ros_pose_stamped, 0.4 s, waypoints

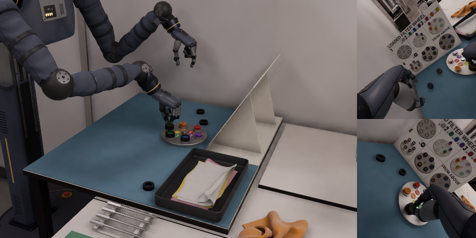R 508 111 49, 0 0 -100, 94 35 0, 0, tips 15 40 124, 17 51 126, 6 44 68, -10 41 61, -22 40 55. L 475 327 209, 0 0 -100, -100 -1 0, 27, tips 15 -18 125, 15 -76 126, 6 -43 74, -10 -40 66, -22 -39 59. Base. Camera 1059 -1116 670, -35 84 -41, 92 40 2
right_pose: {position: {x: 0.5077, y: 0.1111, z: 0.0491}, orientation: {x: -0.568, y: -0.823, z: 0.002, w: 0.001}}
right_gripper: {position: 0.0000}
right_thumb: {thumb_x: 0.0152, thumb_y: 0.0399, thumb_z: 0.1244}
right_index: {index_x: 0.0171, index_y: 0.0513, index_z: 0.1256}
right_middle: {middle_x: 0.0062, middle_y: 0.0438, middle_z: 0.0683}
right_ring: {ring_x: -0.0095, ring_y: 0.0407, ring_z: 0.0608}
right_little: {little_x: -0.0216, little_y: 0.0401, little_z: 0.0553}
left_pose: {position: {x: 0.4750, y: 0.3266, z: 0.2092}, orientation: {x: -0.712, y: 0.702, z: 0.000, w: 0.000}}
left_gripper: {position: 0.0267}
left_thumb: {thumb_x: 0.0149, thumb_y: -0.0179, thumb_z: 0.1245}
left_index: {index_x: 0.0148, index_y: -0.0759, index_z: 0.1256}
left_middle: {middle_x: 0.0059, middle_y: -0.0433, middle_z: 0.0739}
left_ring: {ring_x: -0.0099, ring_y: -0.0404, ring_z: 0.0660}
left_little: {little_x: -0.0215, little_y: -0.0387, little_z: 0.0595}
base: {forward: 0.0000, left: 0.0000, turn_left: 0.000}

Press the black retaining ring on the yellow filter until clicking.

right_pose: {position: {x: 0.5081, y: 0.1111, z: 0.0435}, orientation: {x: -0.568, y: -0.823, z: 0.002, w: 0.001}}
right_thumb: {thumb_x: 0.0159, thumb_y: 0.0445, thumb_z: 0.1230}
right_index: {index_x: 0.0176, index_y: 0.0463, index_z: 0.1236}
right_middle: {middle_x: 0.0061, middle_y: 0.0438, middle_z: 0.0682}
right_ring: {ring_x: -0.0096, ring_y: 0.0407, ring_z: 0.0612}
right_little: {little_x: -0.0205, little_y: 0.0397, little_z: 0.0560}
left_pose: {position: {x: 0.4748, y: 0.3264, z: 0.2090}, orientation: {x: -0.712, y: 0.702, z: 0.000, w: 0.000}}
left_gripper: {position: 0.0266}
left_thumb: {thumb_x: 0.0150, thumb_y: -0.0182, thumb_z: 0.1244}
left_index: {index_x: 0.0147, index_y: -0.0757, index_z: 0.1256}
left_middle: {middle_x: 0.0059, middle_y: -0.0435, middle_z: 0.0742}
left_ring: {ring_x: -0.0100, ring_y: -0.0405, ring_z: 0.0651}
left_little: {little_x: -0.0212, little_y: -0.0385, little_z: 0.0595}
base: {forward: -0.0001, left: 0.0000, turn_left: 0.000}
